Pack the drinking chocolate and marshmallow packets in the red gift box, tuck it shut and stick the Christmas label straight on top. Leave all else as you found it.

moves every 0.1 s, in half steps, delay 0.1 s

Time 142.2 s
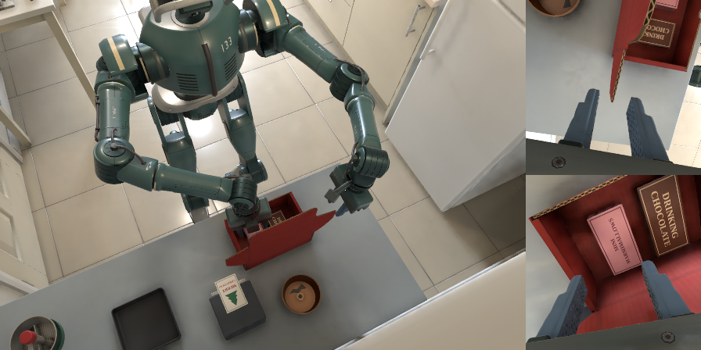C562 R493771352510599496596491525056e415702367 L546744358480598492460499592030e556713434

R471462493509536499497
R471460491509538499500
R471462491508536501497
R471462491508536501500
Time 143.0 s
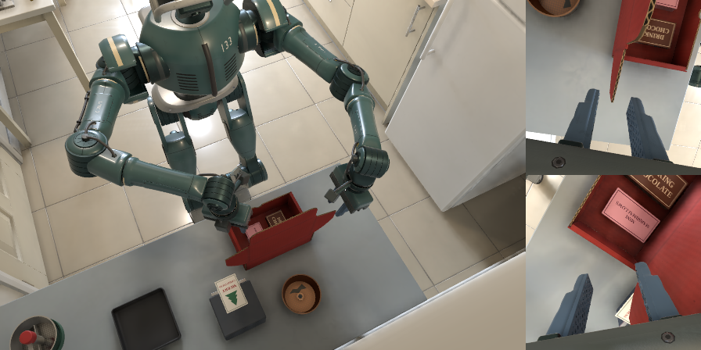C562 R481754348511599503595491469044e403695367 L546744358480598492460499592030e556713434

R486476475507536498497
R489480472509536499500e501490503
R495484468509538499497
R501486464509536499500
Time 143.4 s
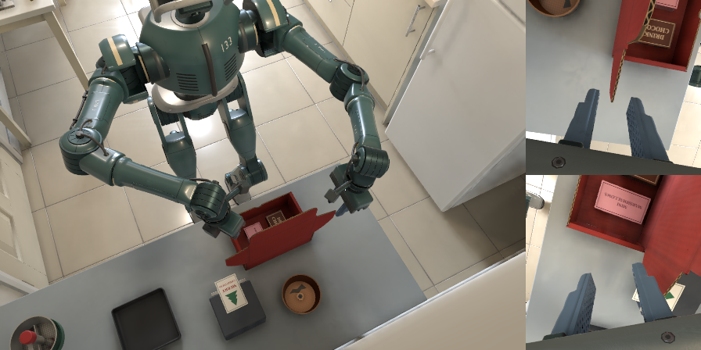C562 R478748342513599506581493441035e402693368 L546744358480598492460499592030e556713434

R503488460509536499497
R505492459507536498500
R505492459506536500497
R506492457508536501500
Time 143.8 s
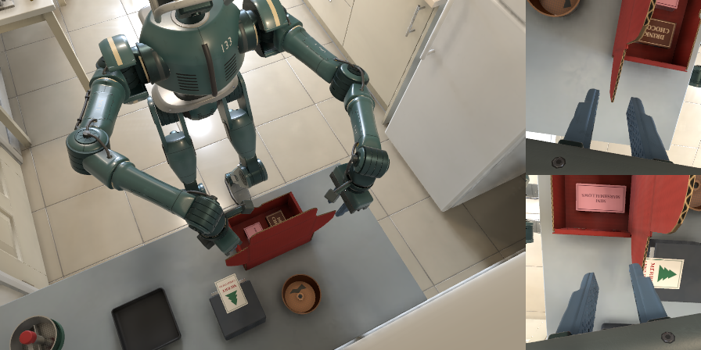C562 R478746334516598508564496423032e405694368 L546744358480598492460499592030e556713434

R506494462507534498500
R503496475503520499500
R501498492500506500500
hold
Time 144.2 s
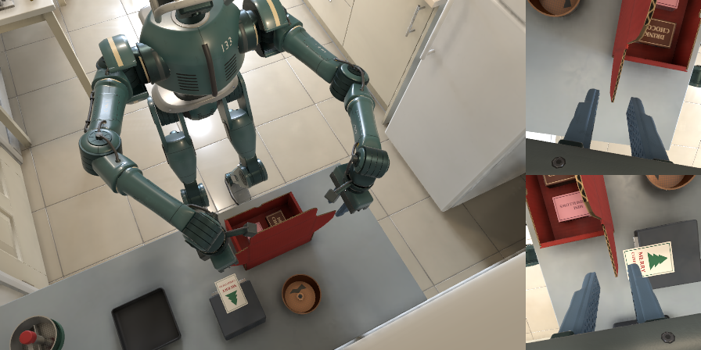C562 R479744326518598510545501411029e411695368 L546744358480598492460499592030e556713434

hold
R504522501500500500497 L494522498498498499497
R507544505 L491544496498496499500
R510556506500502500500 L491554496498496499500
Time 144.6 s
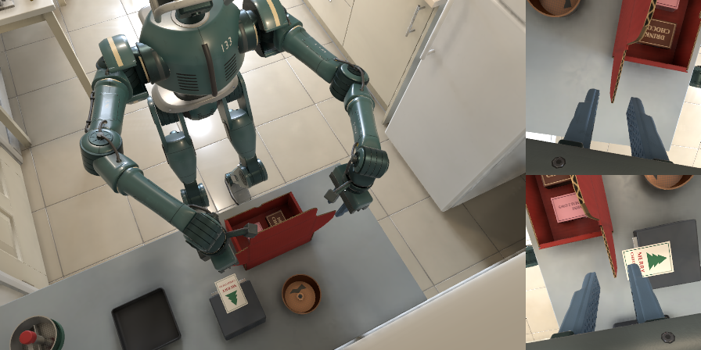C562 R480746327518598509545500411029e411696368 L546746358480598491460500592029e557714434

R511552504498502499497 L490550498498496499497
R509544506 L492542499
R505532504 L494530498
R502518501 L496516499
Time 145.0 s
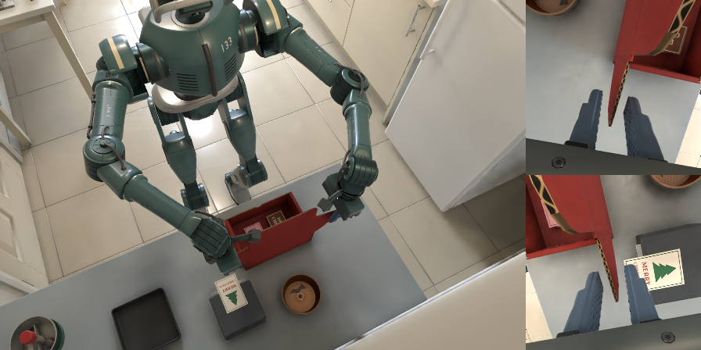C562 R482757328518598509544500410023e411700367 L544756357481598490457501590024e558720436

hold
hold
R502498501500500500497 L500500500500500500497
L500500500
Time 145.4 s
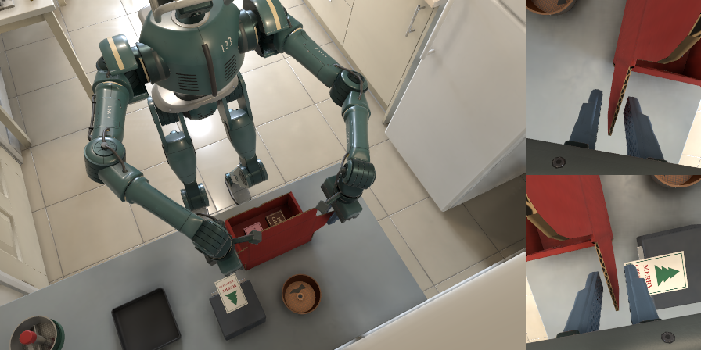C562 R482759328518598509544500410023e411701367 L543758357481598490457501590023e558721436

R500500500500500500497 L500500500500500500497
hold
R500500500500500500497 L500500500500500500497
hold
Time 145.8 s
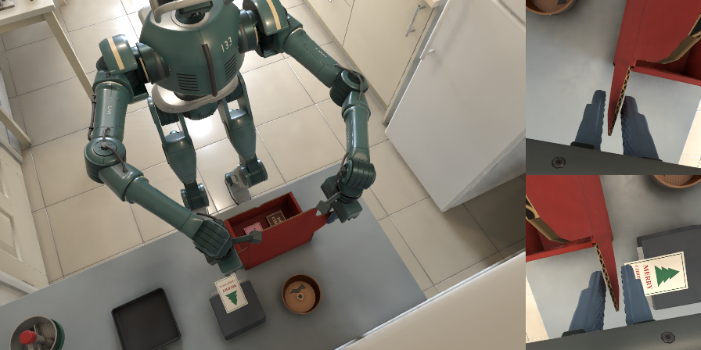C562 R482759328518598509544500410017e411701367 L543758357481598490457501590018e558721436

R500500500500500500497 L500500500500500500497
hold
R500500500500500500497 L500498500500500500497
hold
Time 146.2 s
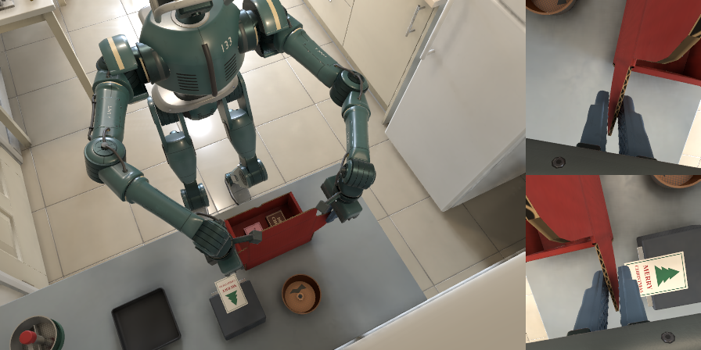C562 R482759328518598509544500410008e411701367 L543758357481598490457501590008e558721436

R500500500500500500497 L500500500500500500497
hold
hold
hold
R498500506500516500500 L497500503500484500500
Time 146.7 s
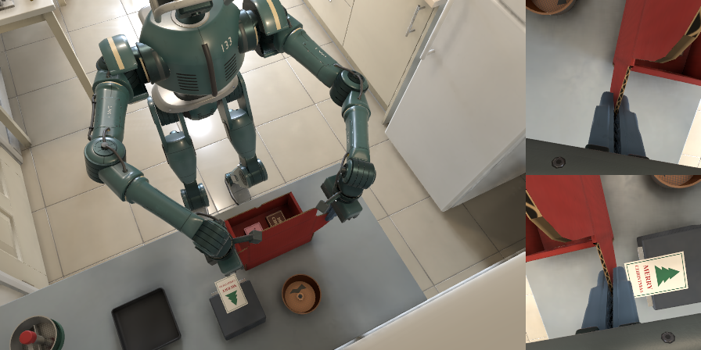C562 R482759328518598509544500410002e411701367 L543758357481598490457501590003e558721436

R496500509500530500500e480482501 L494500509500470500500
R496500511500536500500 L492500510498466499500e515516517
R497500512500536500500 L492502510500464500500
R497500512500534500500 L492500510500464500500
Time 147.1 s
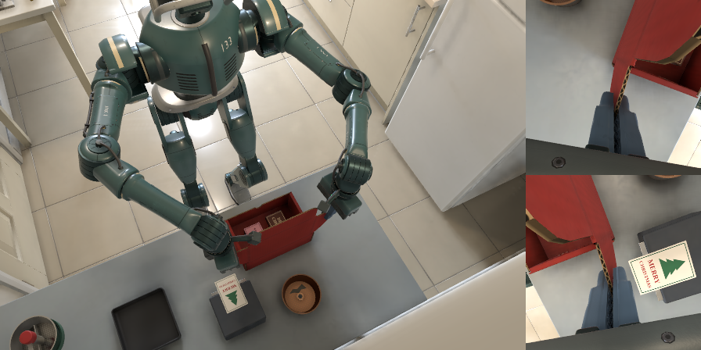C562 R482759330519598504524500403002e407698367 L542758359484598486440502580003e561723439

R500500511500534500500 L491500507500464500500
R500500511500536500500 L491500507500464500500
R499498513500536500500 L489500506500464500500
R501498513500536500500 L489500506500466500500
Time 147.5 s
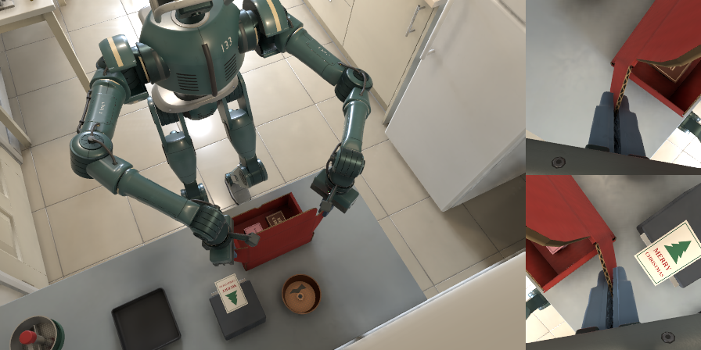C562 R481759332520598500501499400002e404696367 L541758360487598482422501563003e563724441

R502500512500536500500 L489500506500464500500
R504500512500536500500 L490500505500464500500
R504500512500536500500 L488500504500464500500
R505498510500536500500 L488500504500466500500
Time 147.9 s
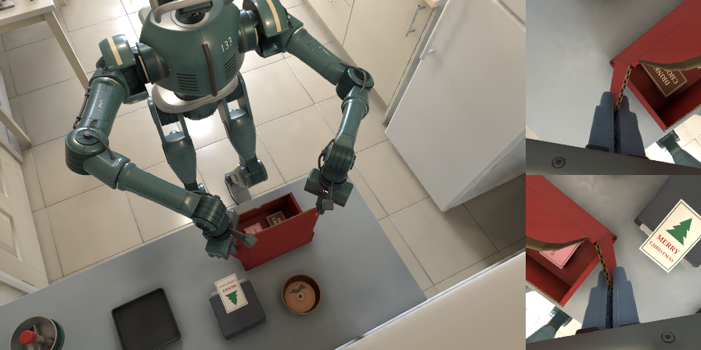C562 R482759335519598494474499403002e403693368 L538758361492597479409501540003e564725442

R506498511500536500500e509482506 L488500504500464500500
R506498511500536500500e512478507 L488500502502464501500
R506500511500536500500 L488500502502466501500
R507500509500536500500 L487502501500466500500
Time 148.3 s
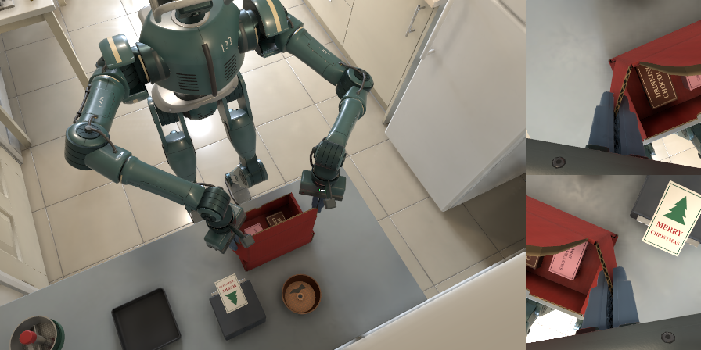C562 R483759337517598488447499415002e405688369 L536758362497597478401500512003e563725442

R507500509500534500500 L487502501500464500500
R507500509500534500500 L487500499500464500500
R510498508500536500500 L488500497500464500500
R510498506500536500500 L488500497500464500500
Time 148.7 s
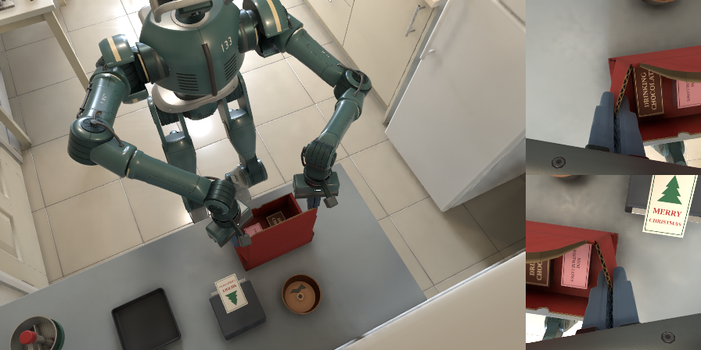C562 R484759339514598485429499430002e407687370 L533758362502597477401500488003e562726441

R510500506500536500500 L488500497500466500500
R509500506500536500500 L489500496500466500500
R508500507498534499500 L489500496498466499500
R504504512490528494500 L488504504489472496500
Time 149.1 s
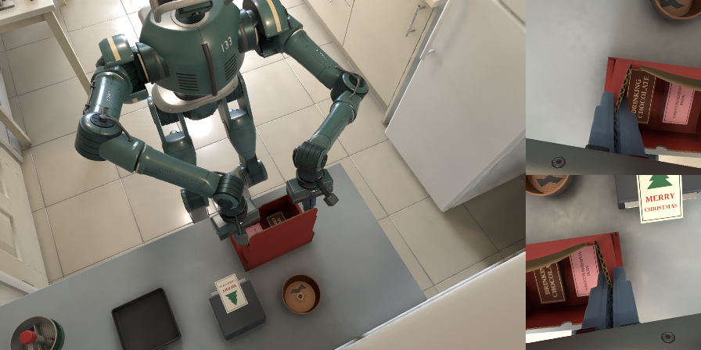C562 R486759340509598481412499452002e412684372 L531758361507597479407499463003e559726438

R499508519478520489500 L488510515478480491500
R494512521475510488500e481482505 L488512519475488488500
R490512520475504488500e473498498 L490514520475496488500
R488516519475502488500e474506494 L491516518473500487500
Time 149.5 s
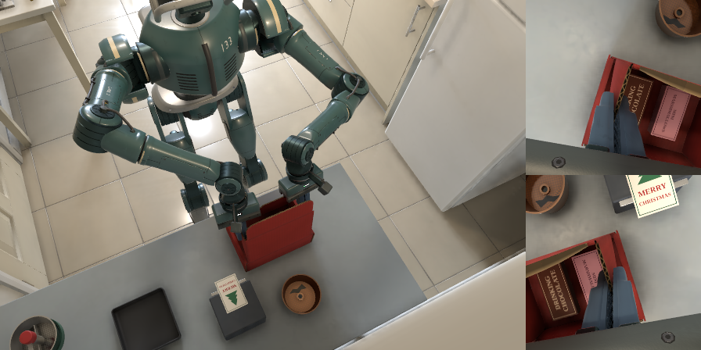C562 R486761344512594467406500465002e411680373 L528760364516593468414497449003e561728440

R491516518473500487500e480512492 L493518519473500487500
R493516517475500488500e485520490 L493516519475500488500
R492518516475502488500e491520490 L492518516475500488500
R492520514475502488500e496528488 L492520514473500487500
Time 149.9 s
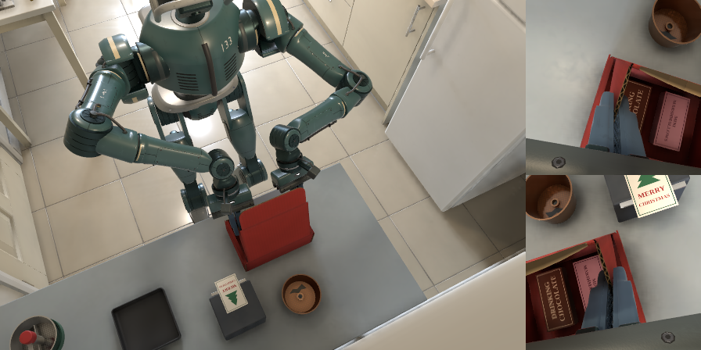C562 R484764348522583449406503465002e407683372 L526763368525583450414495449003e565733447

R495520513475500488500e498540484 L492520514473498487500
R495522513475500488500 L493522512475498488500
R496522511475500488500 L493522512475500488500
R496518509478500489500 L496518511478500489500e503514514
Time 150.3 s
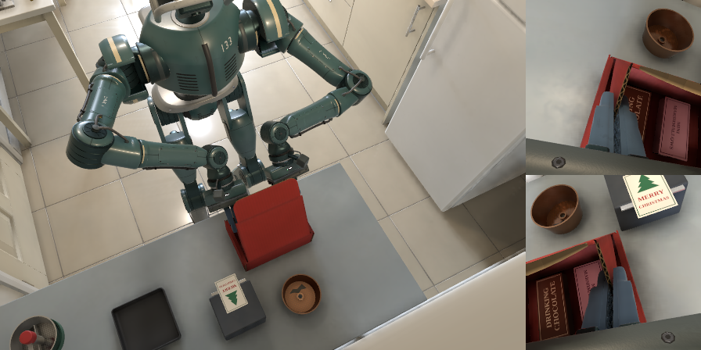C562 R483768351529569433407505465002e406690369 L524768371533569435414494450003e567738451

R497516507482500491500 L491514507481502493500e506474496
R498514506484500492500 L491514505483502493500e508420473
R500510504489500496500 L499510504491500496500e503420471
R501504503496500499500 Le500456485
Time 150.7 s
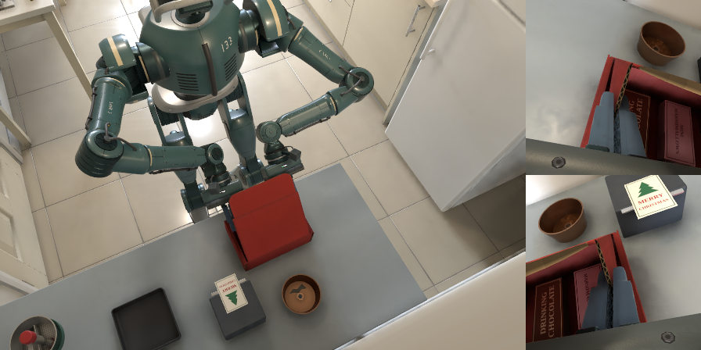C562 R482772352534555424407507464002e409697367 L523772372537555425413492451003e568732450

L502500501500500500500
hold
L500500500500500500518
L502500501
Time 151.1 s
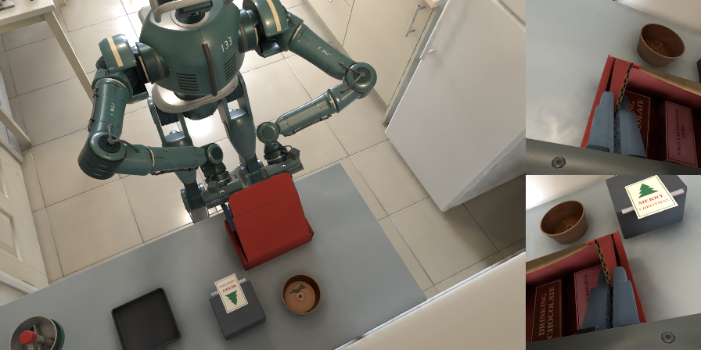C562 R482772353534554423407507464002e410698367 L523772373537554425413492451003e568727449

L506500502
L507500503
L507500505
L495488519
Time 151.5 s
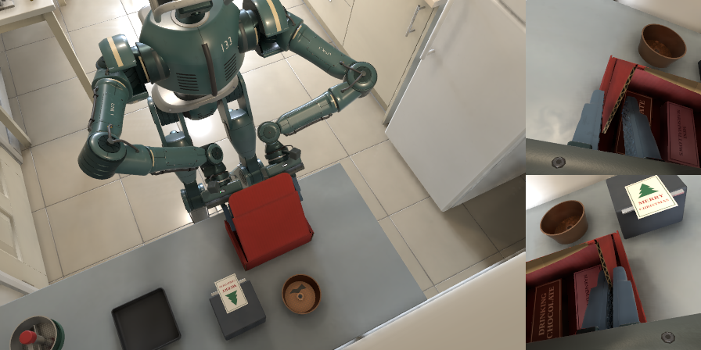C562 R482772353534554423407507464002e410697367 L524772373537554425413492451021e569727449

L482470540500500500510e506482502
L480464546502502505500e511480511
L485474537504502512500e515490521
L495486524506504524500e520490536
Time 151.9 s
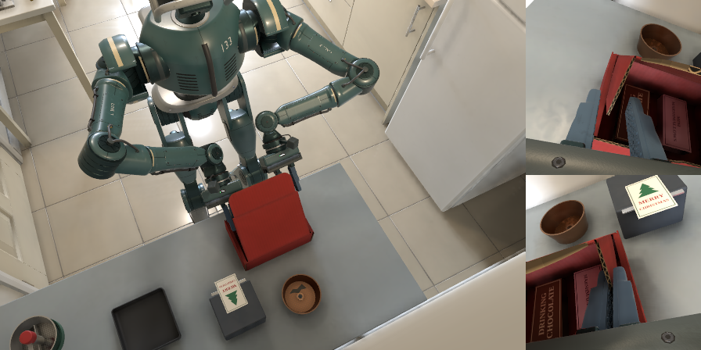C562 R482772353534554423407507463002e410697367 L521766381535556425413490452031e571724452

L502496512507506531500
L507498505508506533500
L507500505508506535500
L505498504508508535500
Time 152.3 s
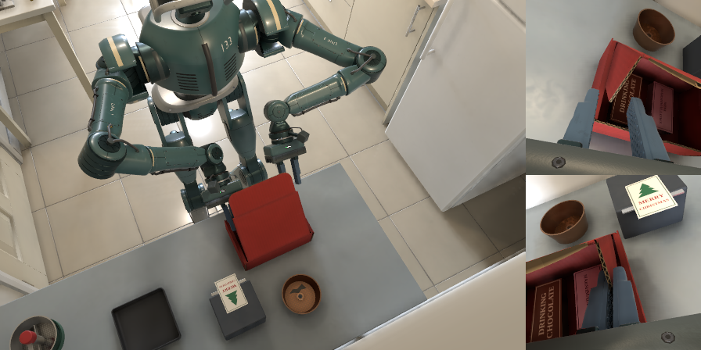C562 R482772353534554423407507463002e410697367 L522765384518566427415473455031e577722464

L507498505508508535500
L507498503508506535500
L507498505508506535500
L505496504508508535500
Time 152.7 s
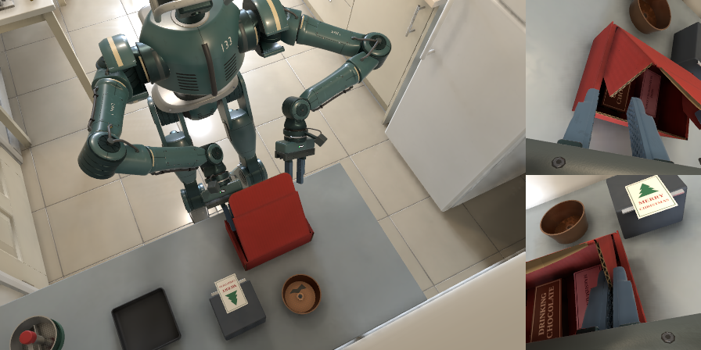C562 R482772353534554423407507463002e410697367 L523765385499571430421456457031e580721473

L505496504508508535500
L507494505508506533500
L507496505508506533500
L505494504508506535500
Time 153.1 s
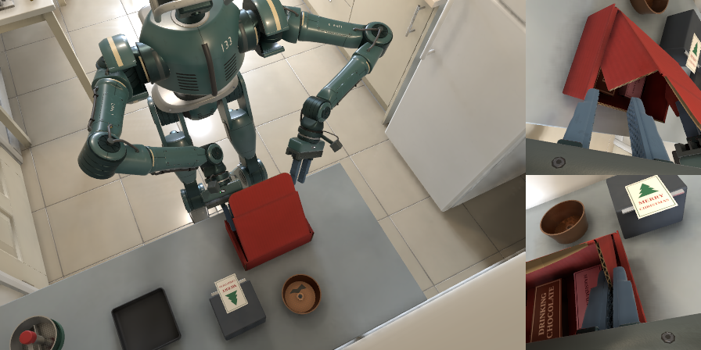C562 R482772353534554423407507463002e410697367 L524764386476572435433439458031e581720482

L503494503508506535500
L503494503508508535500e500502515
L504494501508508535500
L504492501509506536500
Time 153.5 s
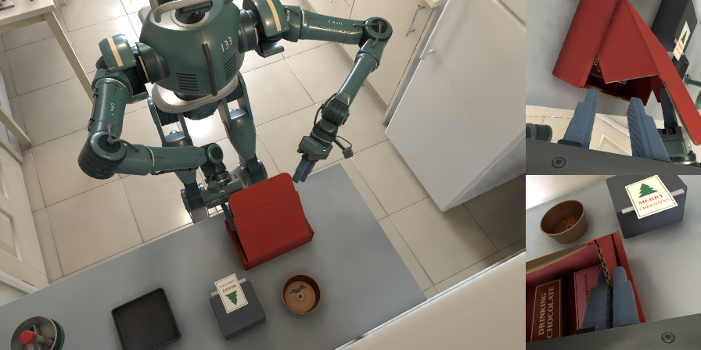C562 R482772353534554423407507463002e410697367 L525762386455566440448426457031e582721487

L502492501509506536500
L500490500508508535500
L498490499508508535500
L499490497508506535500
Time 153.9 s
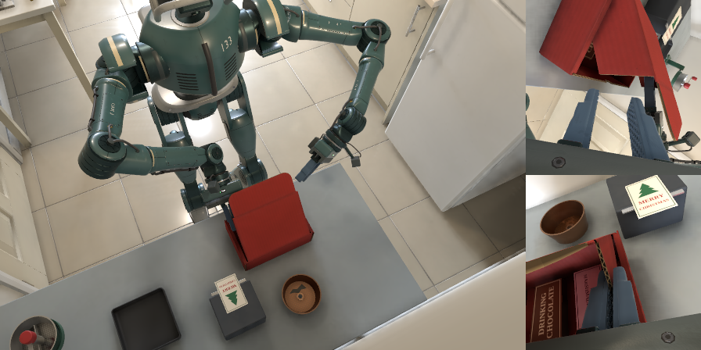C562 R482772353534554423407507463002e410697367 L526760386436555447467418454031e582724488

L499488497508506535500
L499488497508508535500
L500488496508508535500
L500486496508506535500
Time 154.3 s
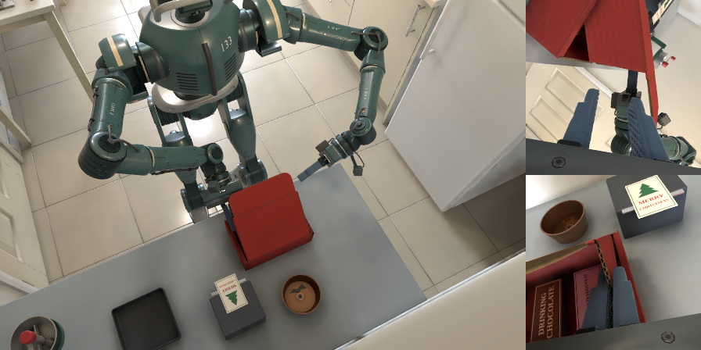C562 R482772353534554423407507463002e410697367 L526758386420539454486414451031e580730485

L500486496508506535500
L498486493508506535500
L499488491508506535500
L500488494508508535500
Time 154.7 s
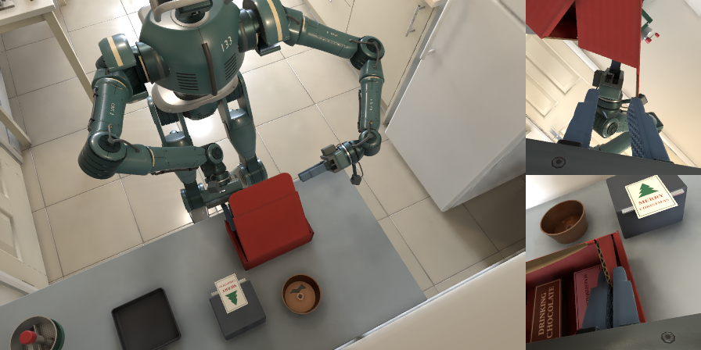C562 R482772353534554423407507463002e410697367 L526754384410516460509417445031e578737480

L500486494508508535500
L500484494508506533500
L502486494508506533500
L502490494505504526500
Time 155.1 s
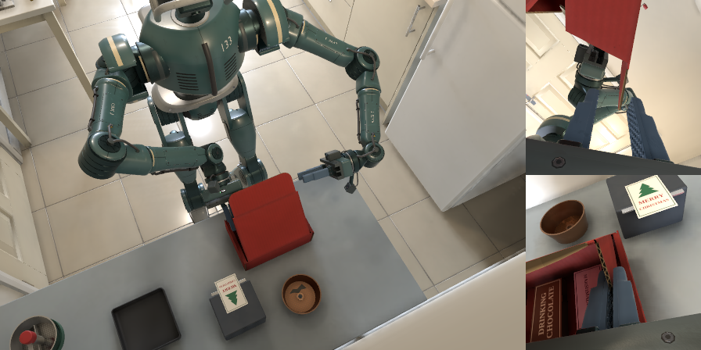C562 R482772353534554423407507463002e410697367 L526751383406494466527425439031e575743476

hold
hold
L473496492500502500497
L449492482e498496484
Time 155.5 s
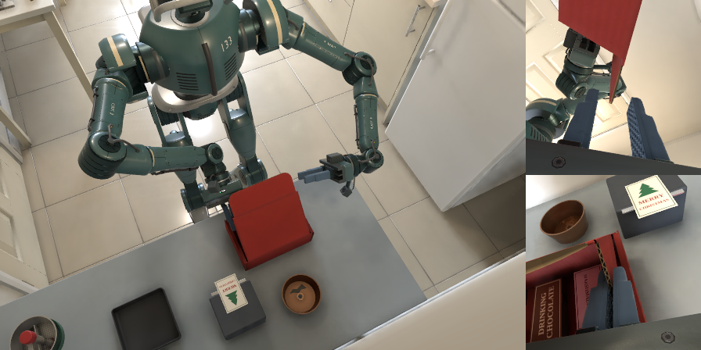C562 R482772353534554423407507463002e410697367 L527750383407487467532428438031e574744475

L447492481501500498497e498498484
L463494485501500498497e496502488
L481496493500500500497e497502492
hold
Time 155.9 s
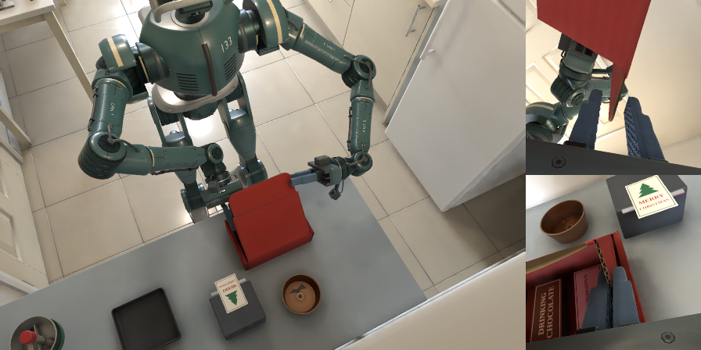C562 R482772353534554423407507463002e410697367 L517749379406487468531428437025e573744471

hold
L500502500500500500497
hold
L500500500500500500497
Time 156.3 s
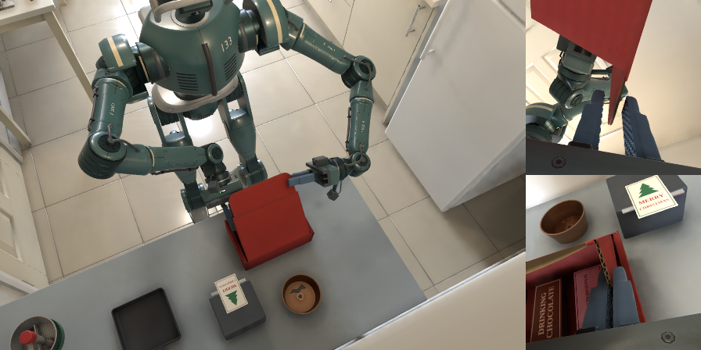C562 R482772353534554423407507463002e410697367 L516749379406487468531428438020e573744471

hold
L500500500500500500497
hold
L500500500500500500497
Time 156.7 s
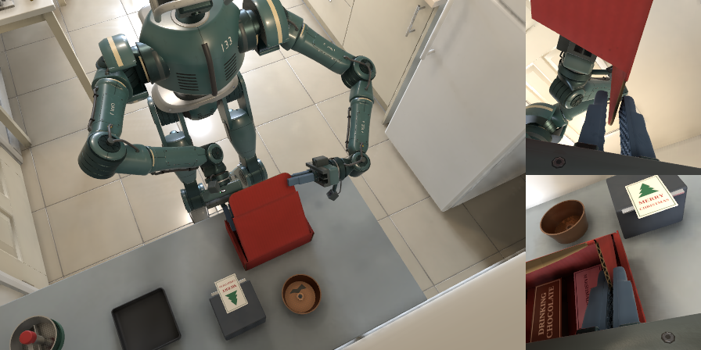C562 R482772353534554423407507463002e410697367 L516749379406487468531428438014e573744471

hold
L500500500500500500497
hold
L500500500500500500497
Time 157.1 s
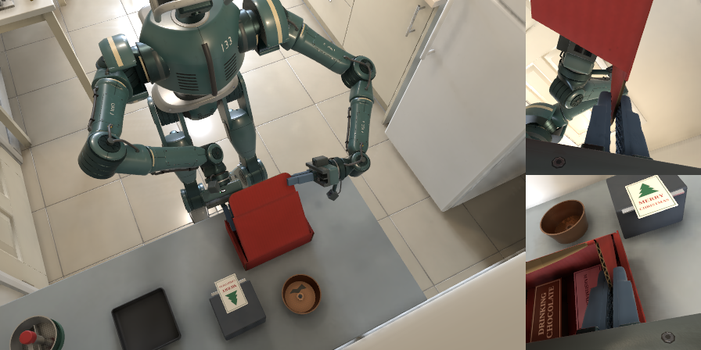C562 R482772353534554423407507463002e410697367 L516749379406487468531428438006e573744471

hold
L500502500
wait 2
R499500497500500500517
R495500496
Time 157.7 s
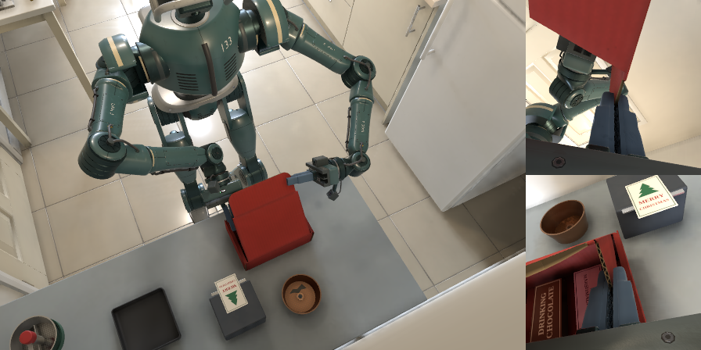C562 R482772353534554423407507463002e410697367 L516748379406487468531428438002e573744471

R491500494
R491498501
R484482524
R474464545502500501540e486472508
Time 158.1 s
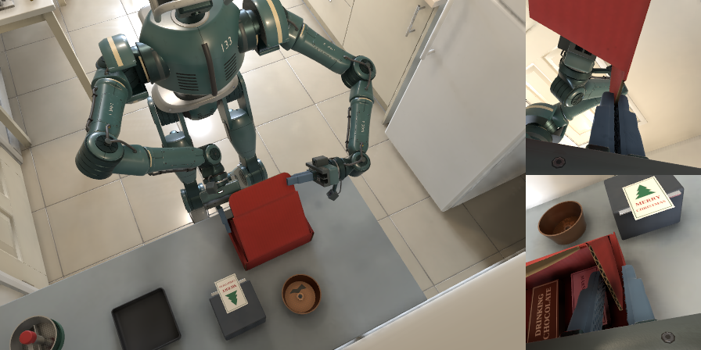C562 R481772352535554423407507463019e409697367 L516748379406487468531428438002e573744471

R457454543506494500540e451456509
R442452527513488501540e404452516
R426450507520482499540e350452531
R418450496525478501540 L500502500498498499500
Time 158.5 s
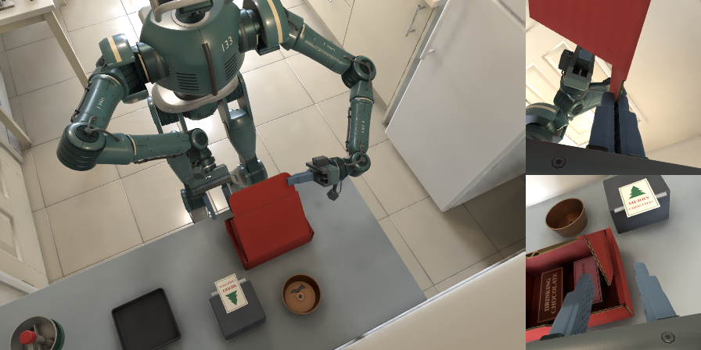C562 R470762361539559429410509458050e388687371 L516748379406487468531428438002e573744471

R417448493526478499540 L499506504487500495500
R420450495526478499540e323522589 L497512507477500489500
R439452491524478499532e361548581 L496514509469500486500
R463454485522480498500e412552555 L496516509467500485500
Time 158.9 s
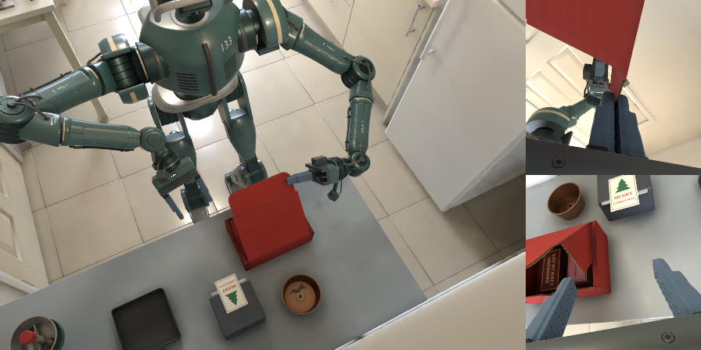C562 R454752359548569446416517448082e358686384 L515750380406489469528422445002e573745471

R513456484517482500500e484518507 L497516507467500485500
R563460486513486501500e551482462 L497516507465500484500
R593464498510490502500e584464445 L498516506465500484500
R600464509508492501500 L498516506465500484500
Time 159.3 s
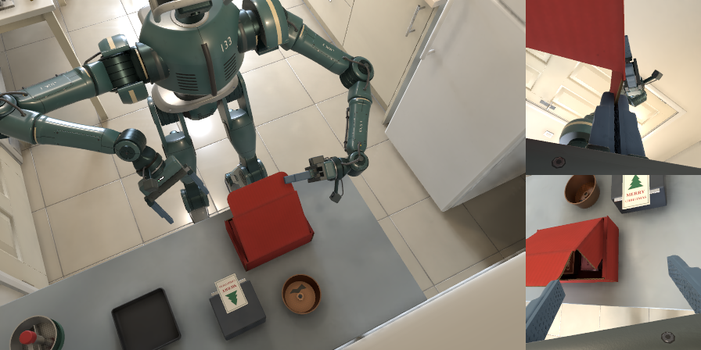C562 R458742356555576464425526439105e357689384 L514753382405493471516406468002e573747472

R595474510509492499500 L498514506465500484500
R588488500509492499500 L498516506465500484500
R579512490515486500500 L499516504466500482500
R570536480522480498500 L499516504466500482500
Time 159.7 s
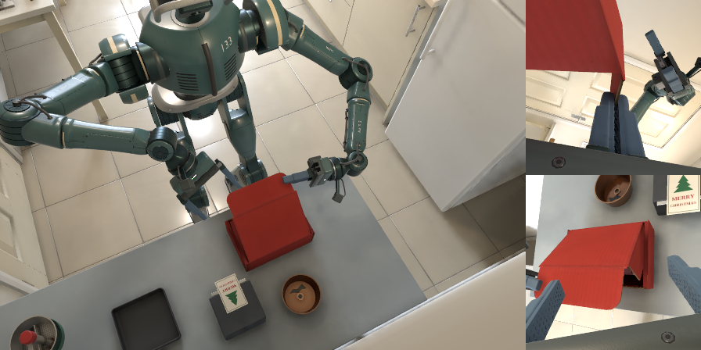C562 R476737358556578472428529437105e371683378 L514756383404497472506401490002e572748473

R559558470524476499500 L499516502465500484500
R554572461524476499500 L500518500465500484500
R551580458526476499500 L500518500465502484500
R550580455526476499500 L501516498465502484500
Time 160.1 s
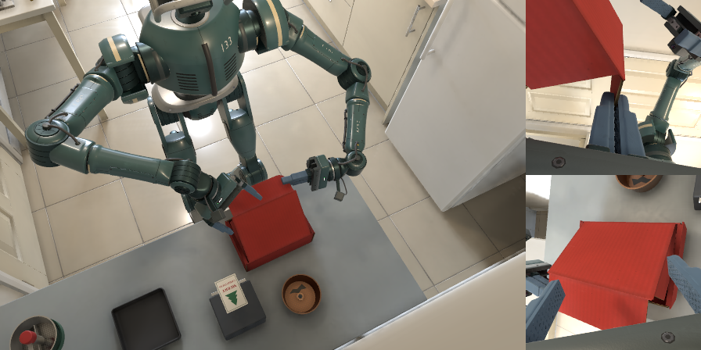C562 R490748352559581496439541432105e385693370 L514760383404502472493401515002e571750474

R549580457524476499500 L501516498466500482500
R548576459522476498500 L501516498468500483500
R544570475518482498500 L503516499467500485500
R540560492509492499500 L503514497465500484500
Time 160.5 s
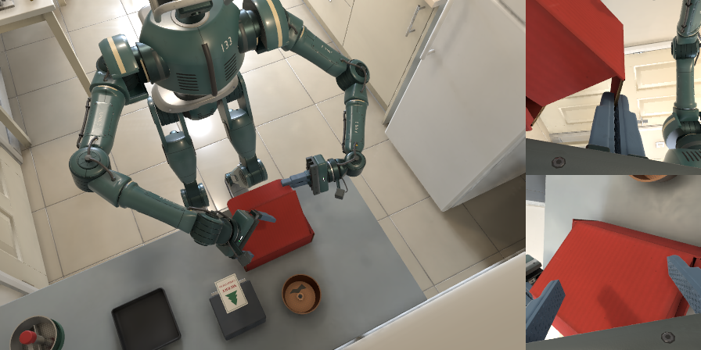C562 R503767343558578526453557432105e408716365 L514764383405508471480411541002e570752474

R533546504503498499500 L501514496465500484500
R525536508 L501514496465500484507
R517526507 L503514493465500484500
R506510502 L503514493468500483500
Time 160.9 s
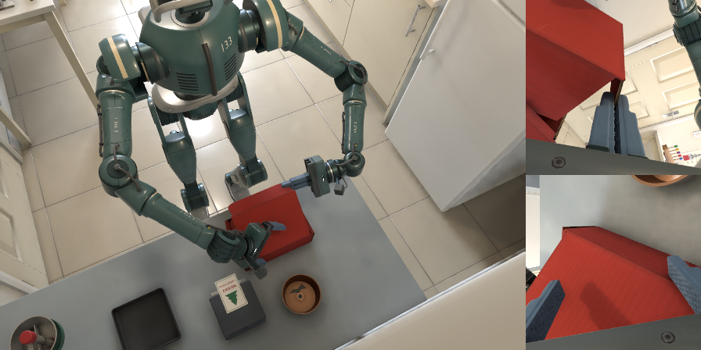C562 R509776344557577529456559433105e415721366 L514767382406511468471427562002e569754475

L503512493468498483500
L503512493467498485533e499504504
L502504494483500493500
L501494498509500504500
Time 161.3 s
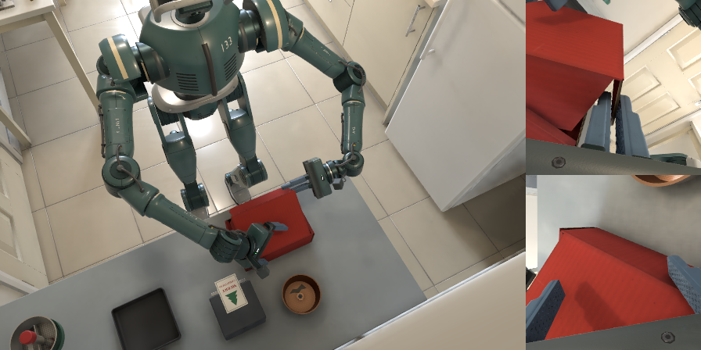C562 R510777344557577529455559433105e415721366 L515769381407514465463447576016e569755475

L500484500525500512500
L499480502531498514500
L499480502531498514500
L499476502527500513500
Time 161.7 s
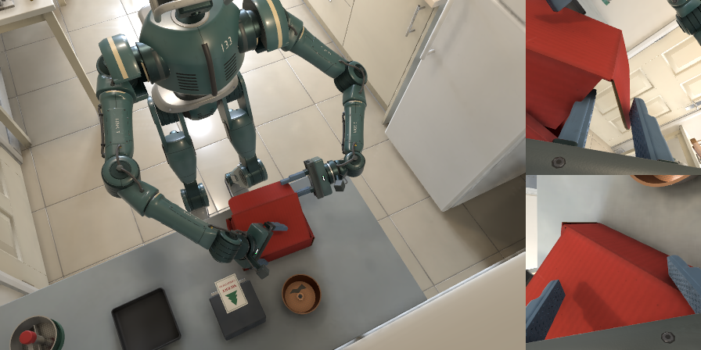C562 R510777344557577529455559433105e415721366 L515766381406512467468432566035e570753474

L500474500523500511500
L500472500522500511500
L504470500520500510500
L511472500518500509500
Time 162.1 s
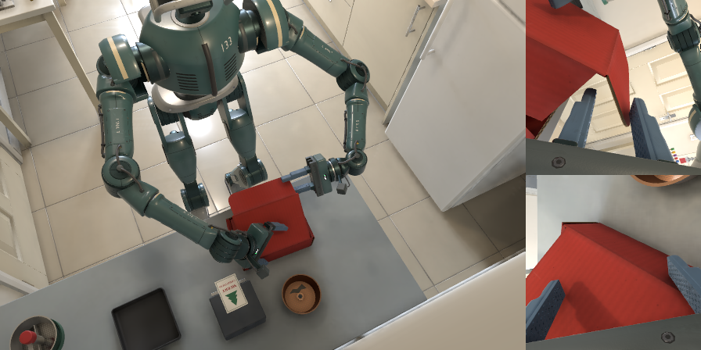C562 R510777344557577529455559433105e415721366 L515761381406510469474420554035e571751474

L528478505512500507500
L549486511
L543492511
L519496505
